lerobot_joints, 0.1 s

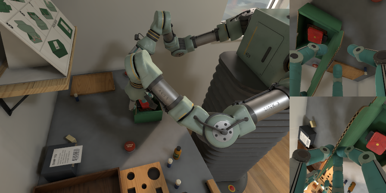R joints 57 16 -32 104 90 -133 -91, 611 -89 275, 51 26 -82, -84 -3 -54, 2, tips 0 -14 146, 5 4 146, -5 4 146. L joints 66 21 -42 78 117 -129 -23, 600 106 227, 5 -35 -93, 41 86 -31, 39, tips 0 28 147, 24 -14 146, -24 -14 147. Torso joints 445. Base. Camera 589 594 696, -3 -74 -67, -100 3 2
{"right_j1.pos": 56.6, "right_j2.pos": 15.9, "right_j3.pos": -31.7, "right_j4.pos": 104.2, "right_j5.pos": 89.8, "right_j6.pos": -133.2, "right_j7.pos": -90.6, "right_grip.pos": 1, "right_thumb_x.pos": 0.0, "right_thumb_y.pos": -14.1, "right_thumb_z.pos": 146.2, "right_index_x.pos": 5.4, "right_index_y.pos": 3.5, "right_index_z.pos": 145.5, "right_middle_x.pos": -5.4, "right_middle_y.pos": 3.6, "right_middle_z.pos": 145.8, "left_j1.pos": 66.4, "left_j2.pos": 20.6, "left_j3.pos": -42.5, "left_j4.pos": 77.7, "left_j5.pos": 117.0, "left_j6.pos": -129.4, "left_j7.pos": -23.5, "left_grip.pos": 28, "left_thumb_x.pos": 0.0, "left_thumb_y.pos": 27.7, "left_thumb_z.pos": 146.9, "left_index_x.pos": 24.1, "left_index_y.pos": -13.8, "left_index_z.pos": 146.3, "left_middle_x.pos": -23.7, "left_middle_y.pos": -14.0, "left_middle_z.pos": 146.7, "t1.pos": 444.5, "forward.pos": 0.0, "left.pos": 0.0, "turn_left.pos": 0.0}

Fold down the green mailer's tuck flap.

{"right_j1.pos": 46.3, "right_j2.pos": 16.5, "right_j3.pos": -28.0, "right_j4.pos": 116.8, "right_j5.pos": 74.9, "right_j6.pos": -124.9, "right_j7.pos": -101.2, "right_grip.pos": 2, "right_thumb_x.pos": 0.0, "right_thumb_y.pos": 0.7, "right_thumb_z.pos": 138.1, "right_index_x.pos": -11.4, "right_index_y.pos": -6.5, "right_index_z.pos": 133.1, "right_middle_x.pos": 12.4, "right_middle_y.pos": -7.3, "right_middle_z.pos": 132.8, "left_j1.pos": 66.3, "left_j2.pos": 20.5, "left_j3.pos": -42.4, "left_j4.pos": 77.6, "left_j5.pos": 116.9, "left_j6.pos": -129.4, "left_j7.pos": -23.6, "left_grip.pos": 28, "left_thumb_x.pos": 0.0, "left_thumb_y.pos": 27.9, "left_thumb_z.pos": 147.0, "left_index_x.pos": 24.4, "left_index_y.pos": -14.4, "left_index_z.pos": 146.5, "left_middle_x.pos": -24.2, "left_middle_y.pos": -13.9, "left_middle_z.pos": 146.8, "t1.pos": 445.1, "forward.pos": 0.0, "left.pos": 0.0, "turn_left.pos": 0.0}
